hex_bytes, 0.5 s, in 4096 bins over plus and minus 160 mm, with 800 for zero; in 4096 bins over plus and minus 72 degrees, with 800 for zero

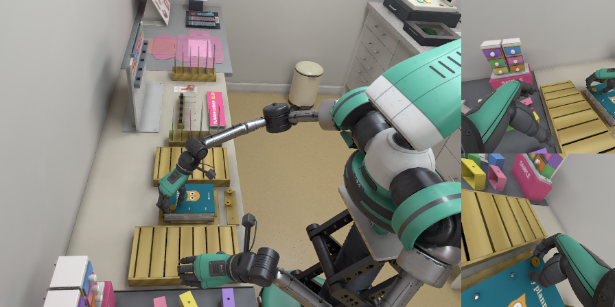R -113 964 821, 0 100 2, -75 1 -66, 32, tips 15 24 125, 24 70 126, 7 71 126, -10 41 63, -22 39 58. L 6 830 526, -10 83 55, 99 1 16, 96, tips 15 12 123, 21 -106 124, 4 -106 125, -13 -107 122, -28 -104 102. Base. Camera 1001, 6 65 75, 100 -9 0

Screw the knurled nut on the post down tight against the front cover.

7E681C8017FF7F737DB568058058008007EE7F98007F28018017FF80E80380480C800800800800800800000800800800800800800800800800800800800800800800800800800
